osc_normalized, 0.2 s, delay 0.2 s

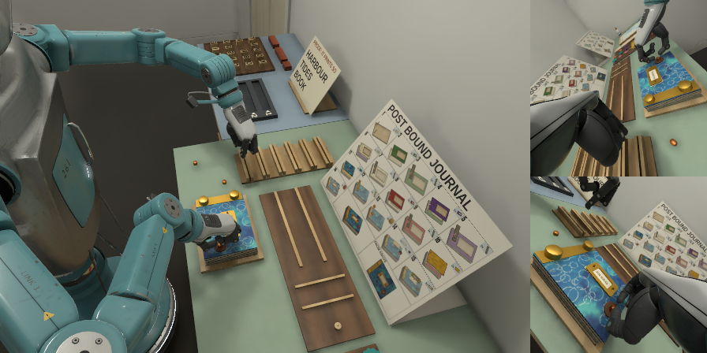R 438 -199 55, 0 1 -100, 98 18 0, 4, tips 18 33 106, 18 60 108, 7 43 74. L 543 32 106, 0 0 -100, -47 88 0, 0, tips 21 -44 80, 18 -48 125, 6 -44 75. Base. Camera 425 -648 781, 17 65 -74, 97 -25 1

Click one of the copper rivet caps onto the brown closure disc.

[0.000, 0.000, 0.000, 0.000, 0.000, 0.000, 1.00, 0.000, 0.009, 0.001, 0.000, -0.017, 0.000, 0.000, 0.000, 0.000, 0.000, 0.000, 0.000, 0.000, 0.000, 0.000, 1.00, 0.000, 0.000, 0.000, 0.000, 0.000, 0.000, 0.000, 0.000, 0.000, 0.000, 0.000, 0.000]
